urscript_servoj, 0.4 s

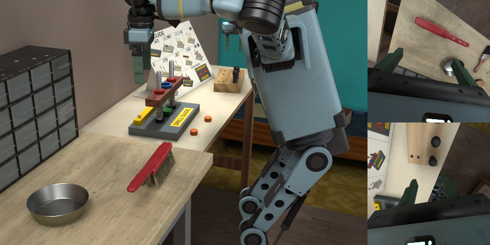R joints 115 130 -90 130 90 -94 -104, 165 -553 213, 1 1 -100, -97 -25 -1, 52. L joints 9 123 22 101 123 -91 21, 408 438 404, 0 0 -100, 0 100 0, 110. Torso joints 454. Base. Camera 181 1633 786, 9 -91 -40, -99 -10 0
servoj([2.0105, 2.2699, -1.5701, 2.2746, 1.5791, -1.6412, -1.8211]) # right
rq_move(134) # right
servoj([0.1541, 2.1392, 0.3893, 1.7664, 2.1438, -1.5888, 0.3750]) # left
rq_move(0) # left
set_torso([0.454])
set_base([0.000, 0.000, 0.0000])

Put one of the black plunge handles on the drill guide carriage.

servoj([2.0123, 2.3097, -1.7779, 2.2336, 1.4403, -1.4843, -1.8919]) # right
servoj([0.1493, 2.1390, 0.3881, 1.7671, 2.1422, -1.5856, 0.3749]) # left
set_torso([0.456])
